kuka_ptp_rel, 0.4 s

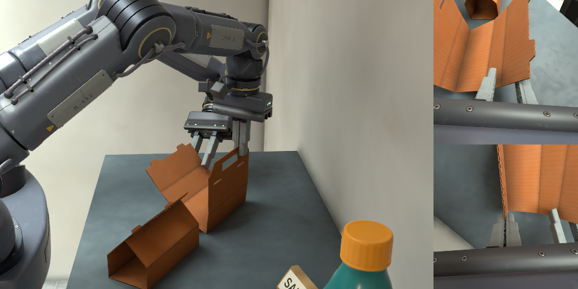R joints -21 61 14 56 -29 77 -6, 570 37 137, -2 2 -100, -71 70 2, 1. L joints 15 60 14 63 6 88 42, 506 140 73, -47 -60 -65, -71 69 -13, 28. Torso joints 469. Base. Camera 209 -1032 581, 26 90 -36, 96 -28 0

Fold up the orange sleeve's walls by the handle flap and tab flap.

R: PTP_REL {A1 -3.99, A2 -0.53, A3 -1.80, A4 3.54, A5 -5.39, A6 -3.73, A7 -0.69}
R: GRIP(0.0)
L: PTP_REL {A1 0.15, A2 -1.49, A3 -1.78, A4 3.51, A5 2.21, A6 -2.96, A7 6.56}
L: GRIP(0.1)
